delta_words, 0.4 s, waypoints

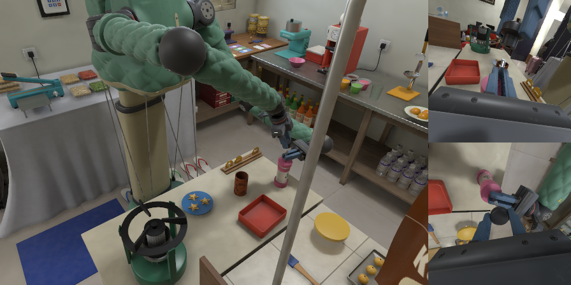R 322 716 997, 41 91 4, 43 -23 87, 36. L 333 795 998, -90 3 -42, -42 0 91, 9. Camera 956, 1 59 81, 100 -2 0

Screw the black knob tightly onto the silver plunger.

R down 7 near 1 cw 1 close 10 L up 1 tipaway 0 close 9
